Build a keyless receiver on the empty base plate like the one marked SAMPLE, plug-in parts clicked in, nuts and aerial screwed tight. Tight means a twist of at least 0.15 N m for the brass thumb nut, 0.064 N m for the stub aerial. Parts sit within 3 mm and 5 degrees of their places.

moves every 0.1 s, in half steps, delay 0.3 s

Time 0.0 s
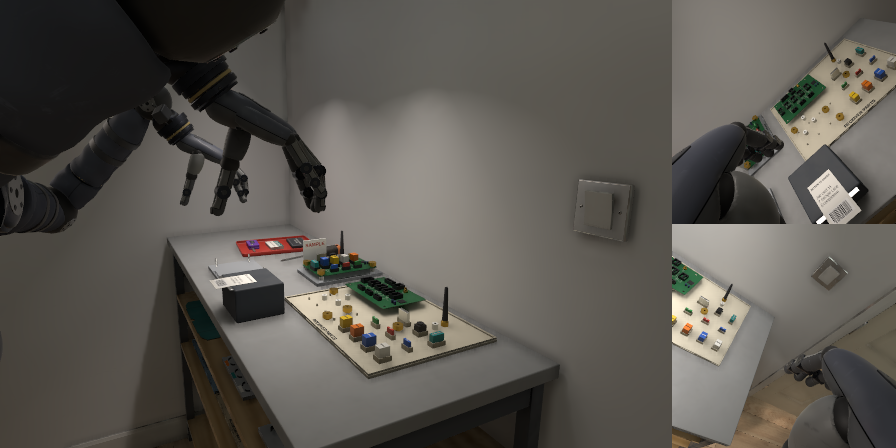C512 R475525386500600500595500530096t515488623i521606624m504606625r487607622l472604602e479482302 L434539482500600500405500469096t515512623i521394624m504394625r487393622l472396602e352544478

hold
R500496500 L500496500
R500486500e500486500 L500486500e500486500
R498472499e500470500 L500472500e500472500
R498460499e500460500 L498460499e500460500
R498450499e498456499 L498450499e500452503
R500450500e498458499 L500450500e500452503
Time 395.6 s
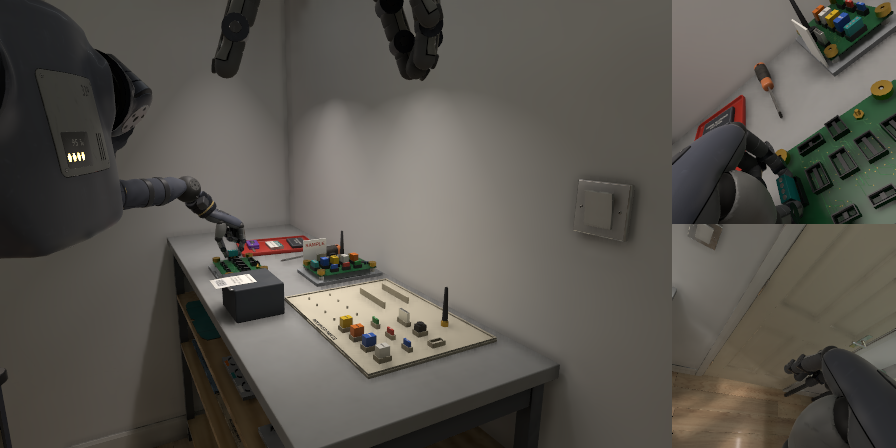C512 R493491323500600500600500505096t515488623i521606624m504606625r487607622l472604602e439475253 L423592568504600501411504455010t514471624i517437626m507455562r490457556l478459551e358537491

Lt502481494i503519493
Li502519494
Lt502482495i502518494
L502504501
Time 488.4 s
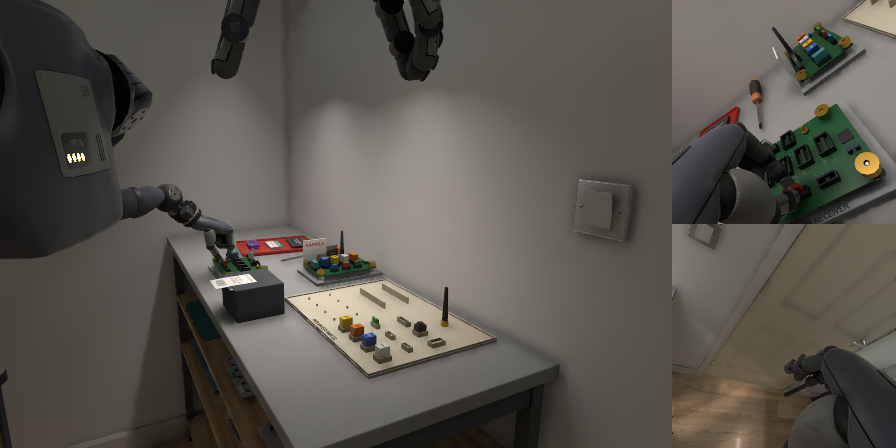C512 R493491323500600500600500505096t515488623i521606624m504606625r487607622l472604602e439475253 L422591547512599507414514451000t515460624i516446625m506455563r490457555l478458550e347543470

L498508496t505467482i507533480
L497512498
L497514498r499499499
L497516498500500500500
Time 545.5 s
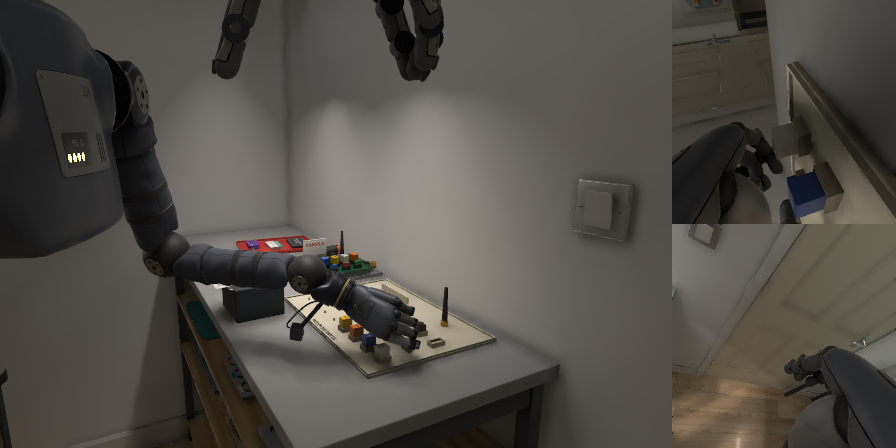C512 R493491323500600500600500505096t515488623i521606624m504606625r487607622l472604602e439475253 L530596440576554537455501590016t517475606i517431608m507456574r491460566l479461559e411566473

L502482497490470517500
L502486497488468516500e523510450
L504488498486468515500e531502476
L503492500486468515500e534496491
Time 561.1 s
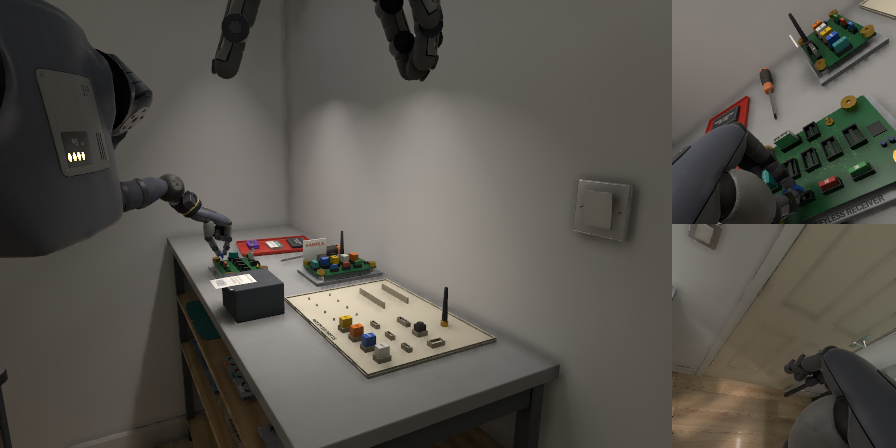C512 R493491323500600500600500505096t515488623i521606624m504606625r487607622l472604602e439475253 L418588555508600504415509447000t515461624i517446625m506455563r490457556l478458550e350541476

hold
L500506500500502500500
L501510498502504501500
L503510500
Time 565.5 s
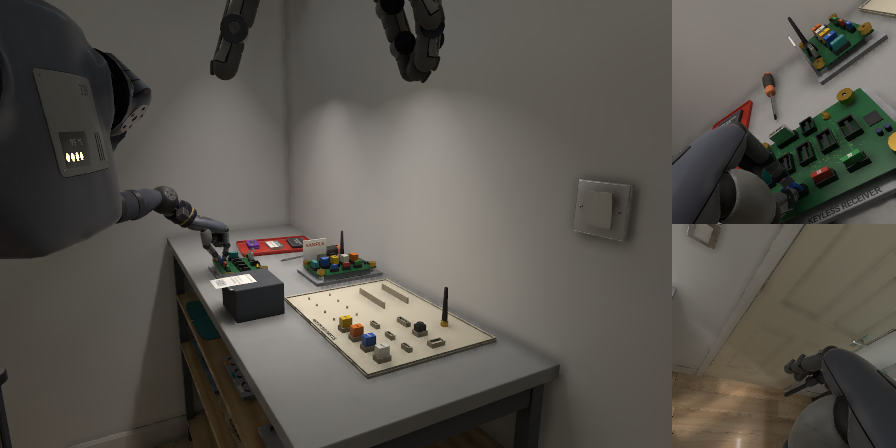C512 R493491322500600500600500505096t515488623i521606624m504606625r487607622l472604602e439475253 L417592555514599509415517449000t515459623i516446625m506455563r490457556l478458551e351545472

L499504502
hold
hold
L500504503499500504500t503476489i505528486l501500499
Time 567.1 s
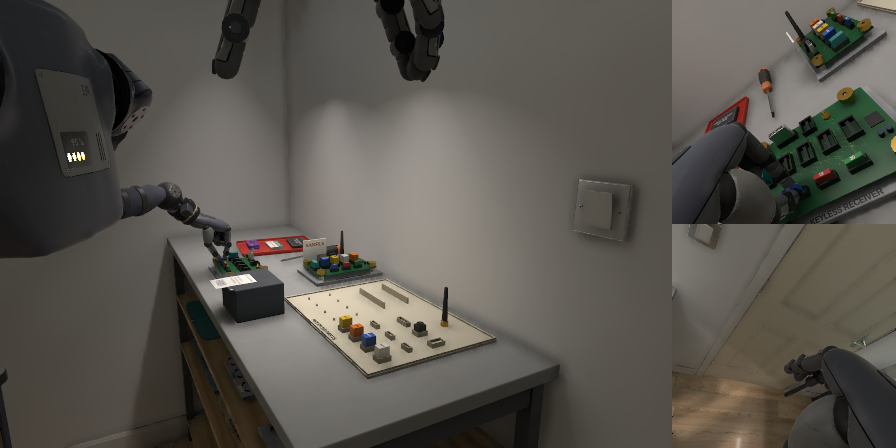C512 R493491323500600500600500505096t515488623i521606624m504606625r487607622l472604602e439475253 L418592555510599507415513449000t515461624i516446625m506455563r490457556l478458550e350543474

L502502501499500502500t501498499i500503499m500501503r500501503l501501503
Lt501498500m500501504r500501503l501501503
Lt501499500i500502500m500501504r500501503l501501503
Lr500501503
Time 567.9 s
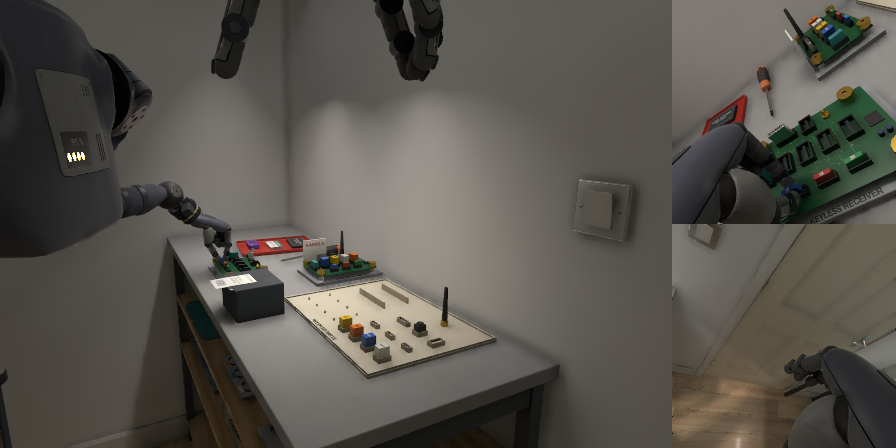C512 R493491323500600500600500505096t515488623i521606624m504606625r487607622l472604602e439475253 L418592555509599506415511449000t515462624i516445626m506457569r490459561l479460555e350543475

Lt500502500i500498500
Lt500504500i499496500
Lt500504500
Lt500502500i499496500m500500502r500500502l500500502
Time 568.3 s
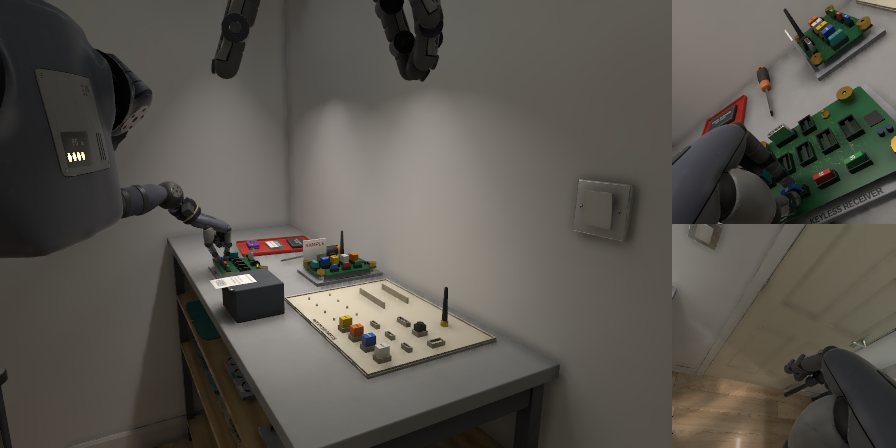C512 R493491323500600500600500505096t515488623i521606624m504606625r487607622l472604602e439475253 L418592555509599506415511449000t515463624i516444626m506456568r490459560l478460555e350543475

Lr500501503l500500503
Lm500500502r500501504
Lm500500502r500500502
Lm500500502r500500502l500500502
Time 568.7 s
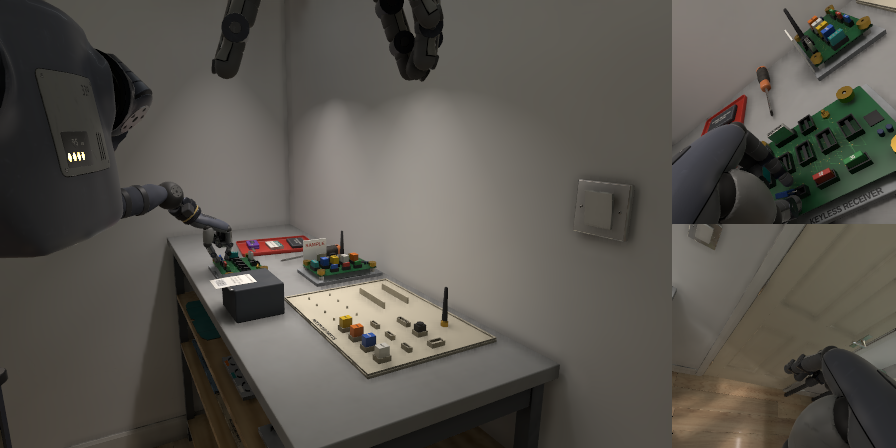C512 R493491323500600500600500505096t515488623i521606624m504606625r487607622l472604602e439475253 L418592555509599506415511449003t515466624i516440626m506456569r490459561l478460556e350543475

Lt500501500m500500502r500500502
Lm500500502
Li500500499m500500502l501501501
hold
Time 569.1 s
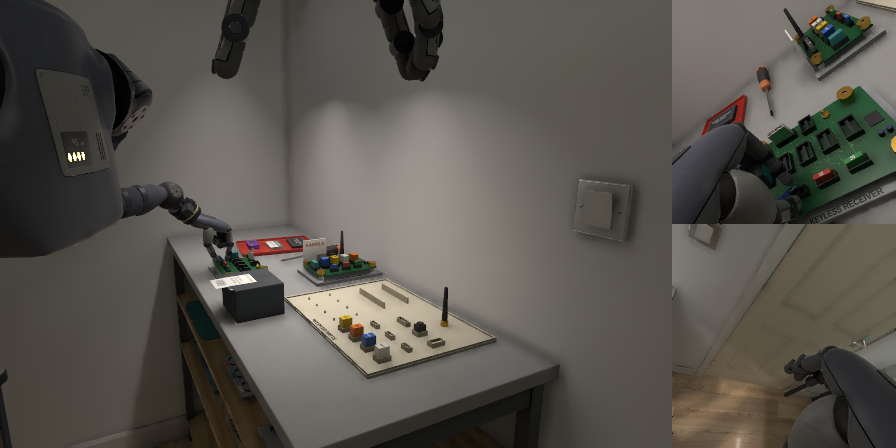C512 R493491323500600500600500505096t515488623i521606624m504606625r487607622l472604602e439475253 L418592555509599506415511449004t515467624i515439626m506456572r490460565l478460559e350543475

hold
L500496500499500502500
L500490500498500503500
L500482500498500506500
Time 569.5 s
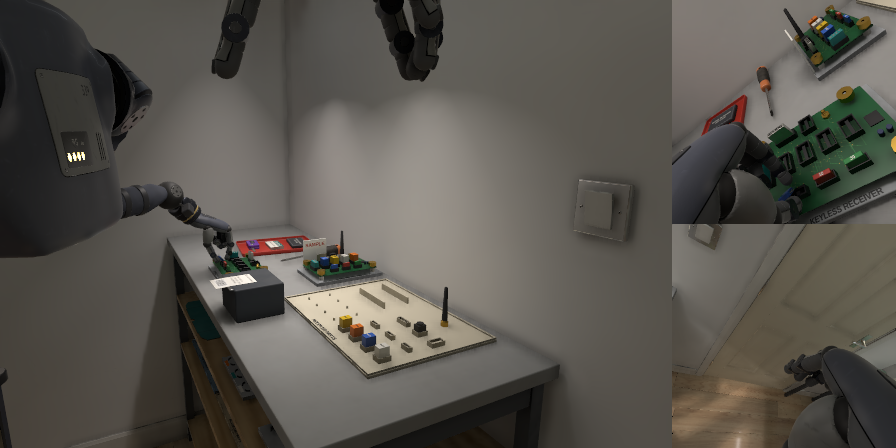C512 R493491323500600500600500505096t515488623i521606624m504606625r487607622l472604602e439475253 L418592555509599506415511449004t515467624i516439625m506456574r490460566l479461560e350543475

L500478503496500509500
L500474503494500511500
L502470504494500508500
L499476504495500506500
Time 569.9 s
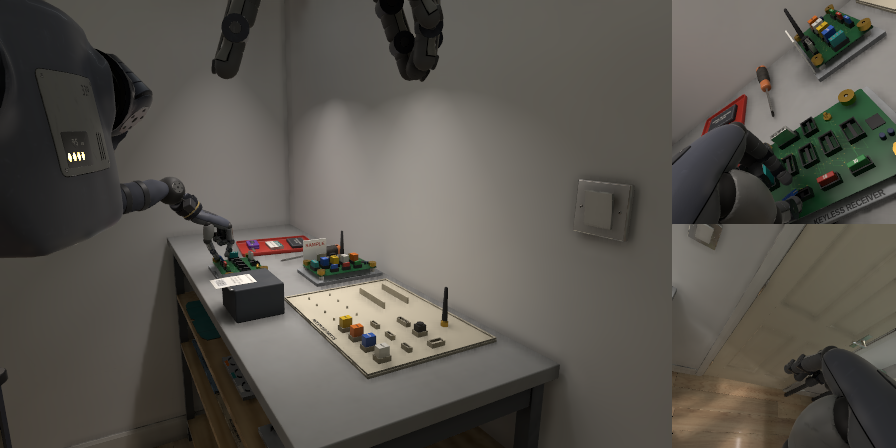C512 R493491323500600500600500505096t515488623i521606624m504606625r487607622l472604602e439475253 L418588555505600504414506449004t515467624i516439625m506456574r490460566l479461560e350540478

hold
hold
hold
Lt500501500i500497501
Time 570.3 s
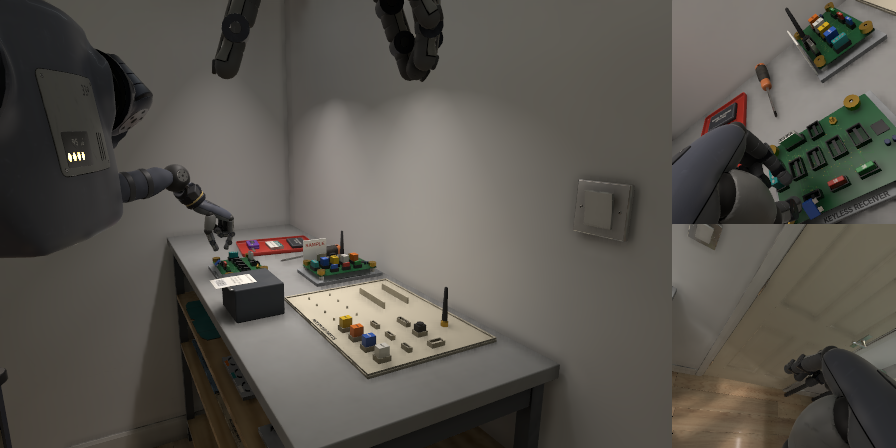C512 R493491323500600500600500505096t515488623i521606624m504606625r487607622l472604602e439475253 L418584556500600501414500449004t515467624i516439625m506456574r490460566l479461560e349537481

Lt500512502i499485503
Lt500528502i499469502
Lt500538499i500462498
Lt501533497i501471496
hold
Lt500508498
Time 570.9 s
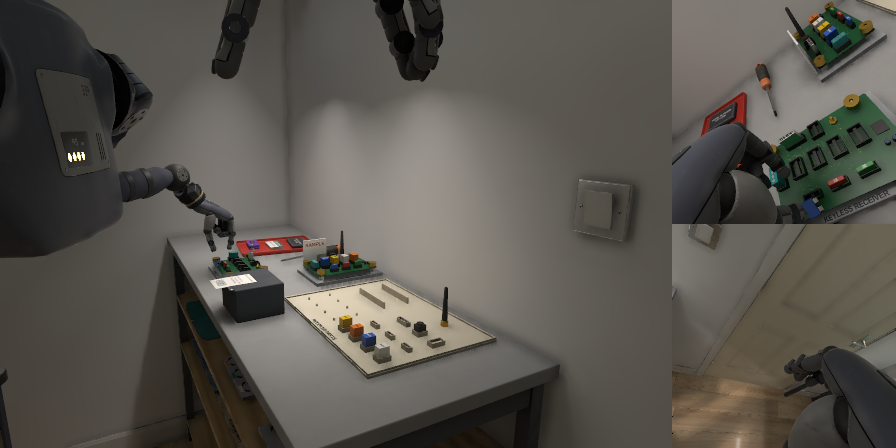C512 R493491323500600500600500505096t515488623i521606624m504606625r487607622l472604602e439475253 L418584556500600501414500449024t515479626i515424628m506456574r490460566l479461560e349537481

Li500498499
hold
Lt500491501i500505501
L497498500500502493500t500485501i499512501
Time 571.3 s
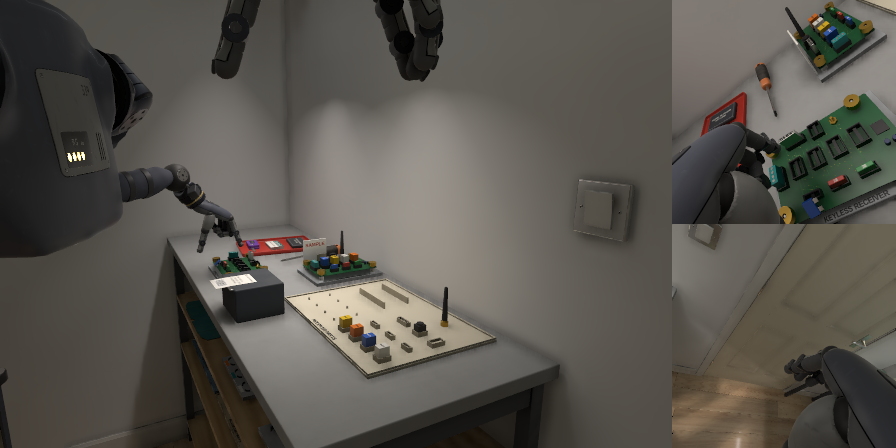C512 R493491323500600500600500505096t515488623i521606624m504606625r487607622l472604602e439475253 L418584556500600501414500449070t515512623i516396624m506456574r490460566l479461560e349537481

L494496501498504486500t500485499
L492496501498504483500t500489494i500506499
L492496501499502484500t500489486i500506490
L492498501499502484500t500490485i500509486
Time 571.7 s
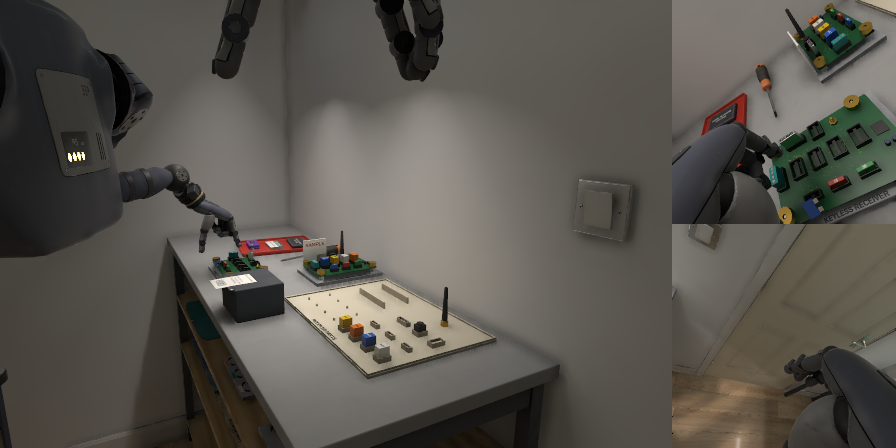C512 R493491323500600500600500505096t515488623i521606624m504606625r487607622l472604602e439475253 L418584556502600501414502449058t515503624i515404627m506456574r490460566l479461560e349537481

L493500500498504483500t501490488i501510483
L492500501496504485500t501488494i501510490
L493500502496504485500t501492498i502510496
L493502502498504483500i501508499
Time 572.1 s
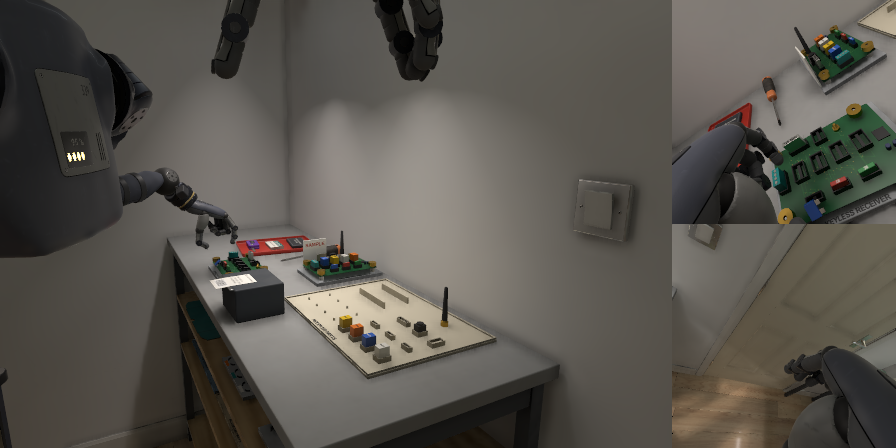C512 R493491323500600500600500505096t515488623i521606624m504606625r487607622l472604602e439475253 L416583556516599499414513451033t516486610i515419615m506456574r490460566l479461560e350541477

L492502501498502483500t500499500
L493502500498502483500
L492502501499504484500
L493504502496504485500t500502500i500501500
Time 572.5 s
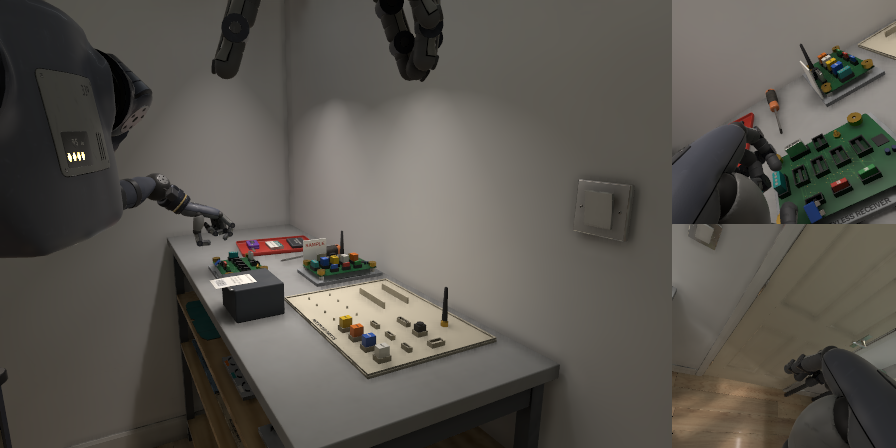C512 R493491323500600500600500505096t515488623i521606624m504606625r487607622l472604602e439475253 L415583556526596497414522454019t517477607i517429608m506456574r490460566l479461560e351543476

L493506502496504485500t500499499i500503499m500500499r500500499l500499499
L493506502496504485500t501499500i500499500m499500500r499500500l500499500
L492506501496502485500t500498500i500501500m500500499
L492506501498502483500i500499500m500500501
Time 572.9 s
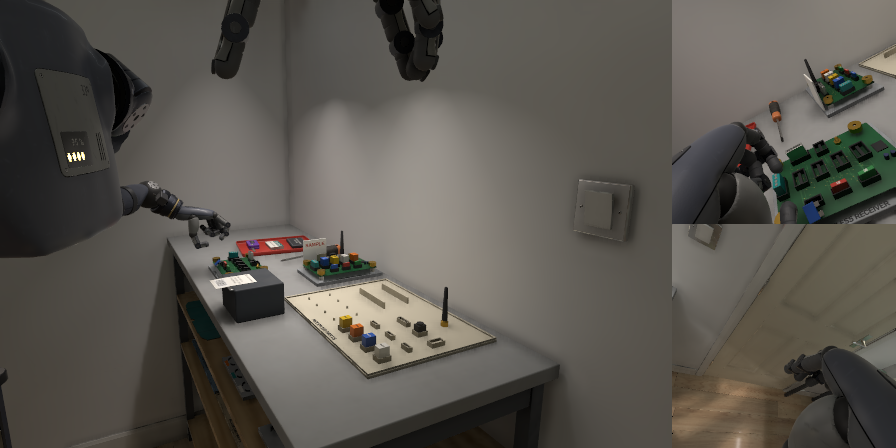C512 R493491323500600500600500505096t515488623i521606624m504606625r487607622l472604602e439475253 L414583556539592494417533455018t516477606i517431608m506456574r490460566l479461560e354546475

L493508500498504483500l500501500
L494508501496504485500i500499500
L493510502496504485500
L493512502496504485500
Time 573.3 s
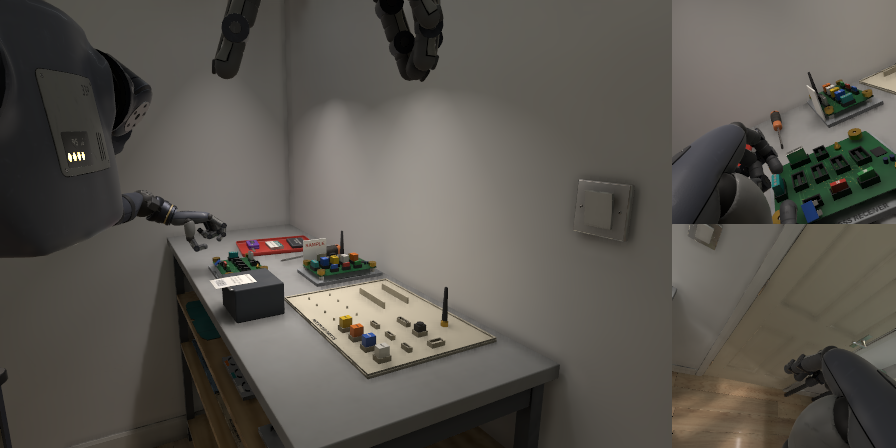C512 R493491323500600500600500505096t515488623i521606624m504606625r487607622l472604602e439475253 L412585557551586491421542456016t517475606i517432607m506456574r490460566l479460560e358549476

L493514502496502485500
L494516501498502489500
L497518500499502492500
L497520500496502492500
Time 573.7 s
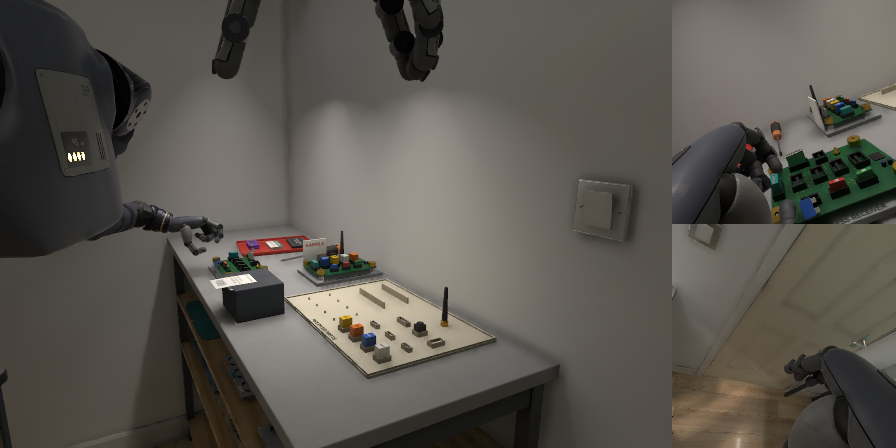C512 R493491323500600500600500505096t515488623i521606624m504606625r487607622l472604602e439475253 L412586557559580488424550457016t517475606i517431607m506456575r490460566l478461560e361550478

L497518500496502492500
L497510500
hold
hold
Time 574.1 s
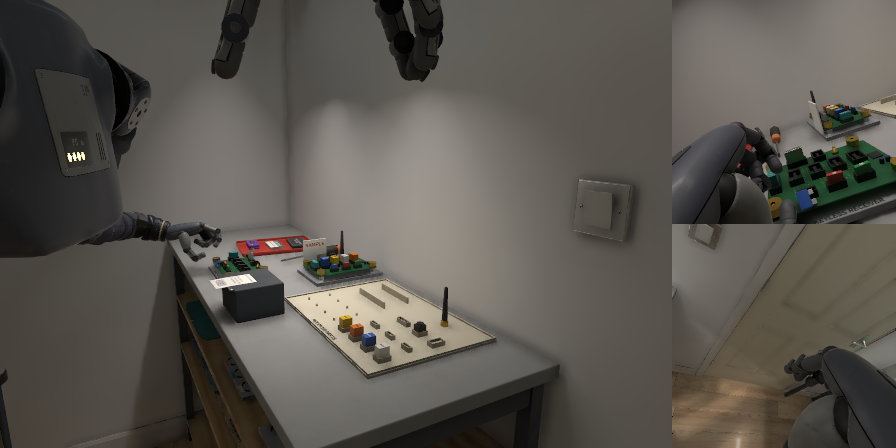C512 R493491323500600500600500505096t515488623i521606624m504606625r487607622l472604602e439475253 L411590557565574486428555457016t517475606i517431607m506456575r490460566l478461560e364550481

hold
L510508497501500498500
L518518496502502497500
L521520496
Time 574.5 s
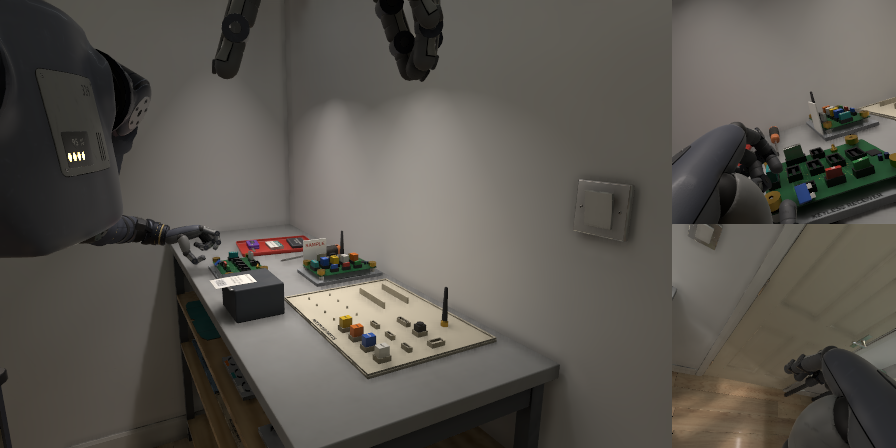C512 R493491323500600500600500505096t515488623i521606624m504606625r487607622l472604602e439475253 L410591557567573485429556457016t517475606i517431607m506456575r490460566l478461560e365550482

L518518496
L512516497
L510512497
hold
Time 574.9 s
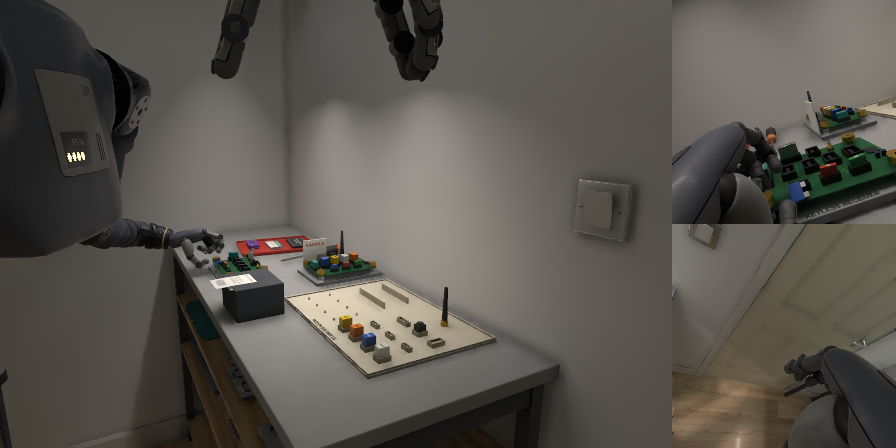C512 R493491323500600500600500505096t515488623i521606624m504606625r487607622l472604602e439475253 L414594556567572485429557459016t517475606i517431607m506456575r490460566l478461560e368552483

L503502500
Lt501496500i500504500
Lt501495500
Li501505500
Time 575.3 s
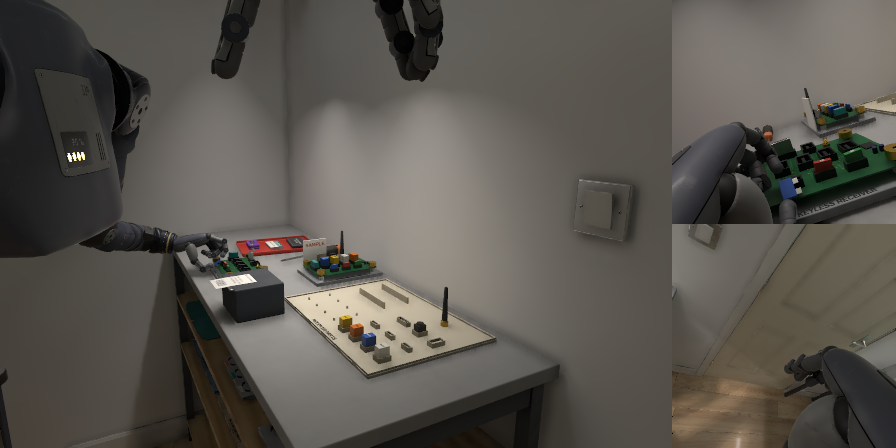C512 R493491323500600500600500505096t515488623i521606624m504606625r487607622l472604602e439475253 L416597556567572485429557459016t517475606i517431607m506456575r490460566l478461560e370553483

Li500505500
Lt500499500i500505500
Lt500499500i500505500
Lt500497500i501505500
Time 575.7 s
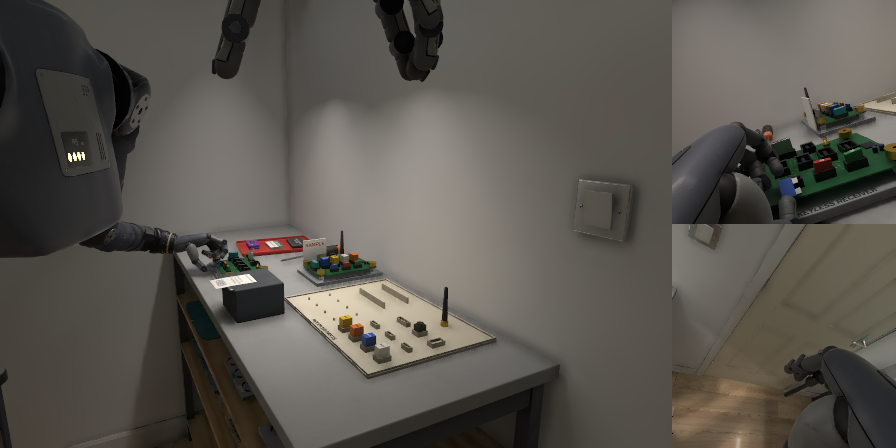C512 R493491323500600500600500505096t515488623i521606624m504606625r487607622l472604602e439475253 L416597556567572485429557459009t518470606i518436608m506456575r490460566l478461560e370553482

Lt500499500i500501500
Lt500498498i500503498m500500499r500500499
L500500500t501495497i501505497m500500497r500500497l501500498
Lt501493497i502508496
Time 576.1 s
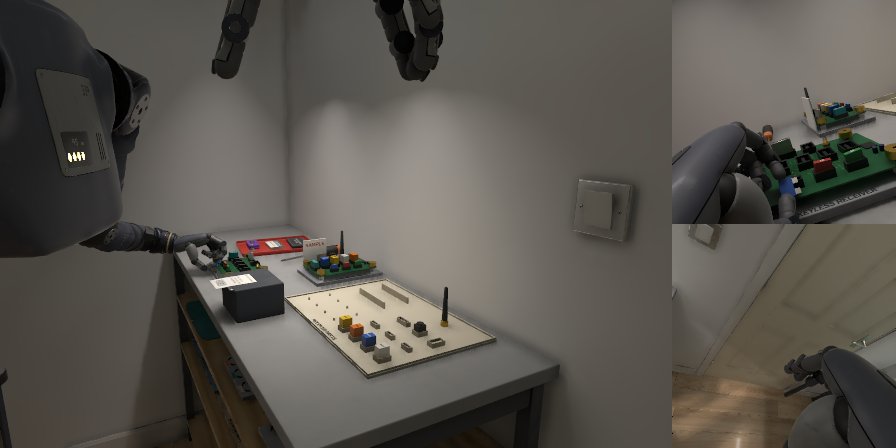C512 R493491323500600500600500505096t515488623i521606624m504606625r487607622l472604602e439475253 L416597556567572485429557459007t518470607i518440608m506456575r490460566l478461560e370553482

Lt500493497m500500497r500500497l501499497
Lt500492496i501509495m500500497r500500497
Li501509496m500500497l501499497
Lm500500497r500500497
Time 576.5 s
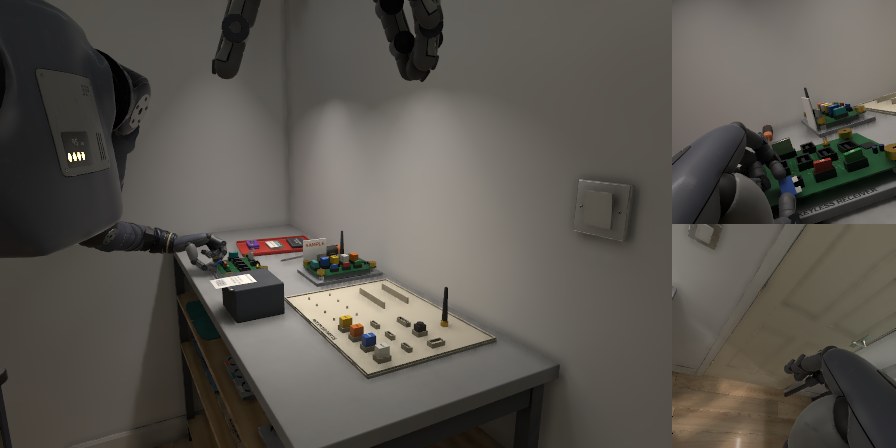C512 R493491323500600500600500505096t515488623i521606624m504606625r487607622l472604602e439475253 L416597556567572485429557459006t518469607i519439608m506456572r490460564l479461558e369553482

L500498500
L500482500m500500497r500499497l500500498
L501466498
L510454490503502502500m500500497r500499498l500500498
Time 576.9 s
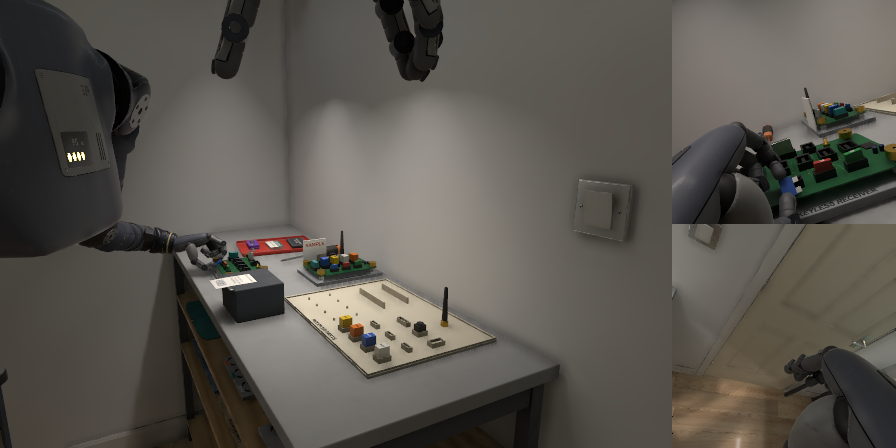C512 R493491323500600500600500505096t515488623i521606624m504606625r487607622l472604602e439475253 L416597556567572485429557459006t518469607i518439609m506456568r490460560l479460555e369553482

L523448480508508506500e469498474
L539452465512514511500m500499498r500499498l500499499e471498473
L555462451516518515500
L561472446519518514500
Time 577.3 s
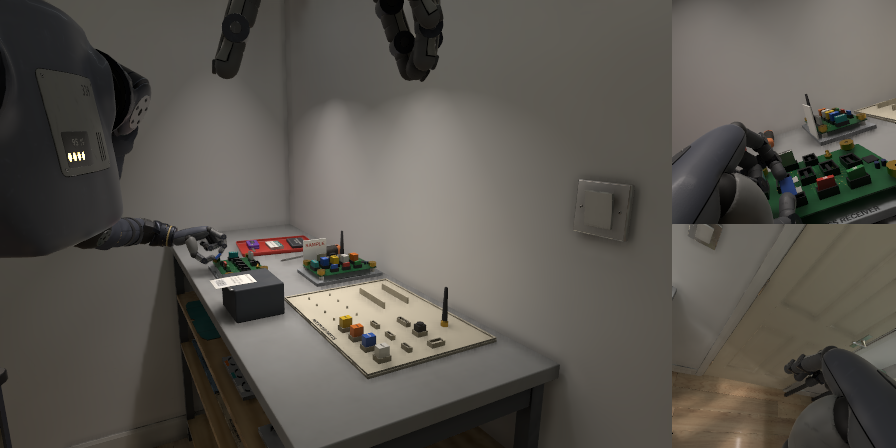C512 R493491323500600500600500505096t515488623i521606624m504606625r487607622l472604602e439475253 L418589554566574485428557461006t518469607i518439609m506456565r490459558l479460552e365552478

L561478446520518513500m500499499r500498499l500499499
L561482446520520513500
L561486446522520514500
L560488447523520513500
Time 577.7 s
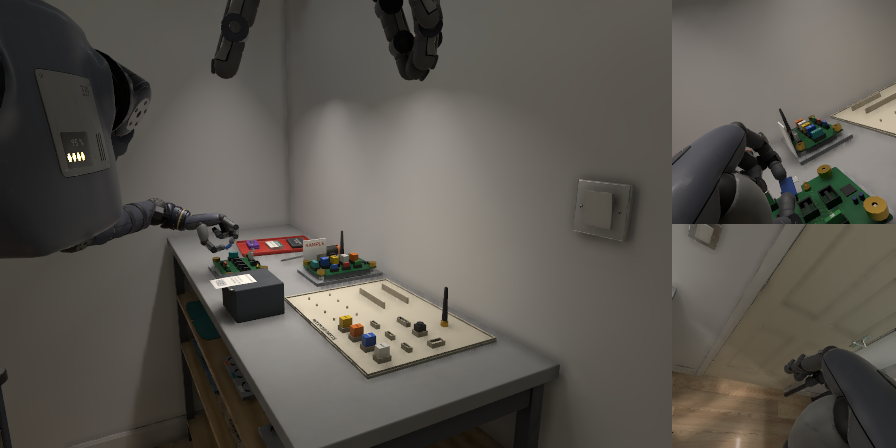C512 R493491323500600500600500505096t515488623i521606624m504606625r487607622l472604602e439475253 L427582546557581487419553475006t518469607i518439609m506455563r490459556l478459552e361553473

L558490446523520510500
L559492445522520507500
L559494445524518505500
L559494445524518505500
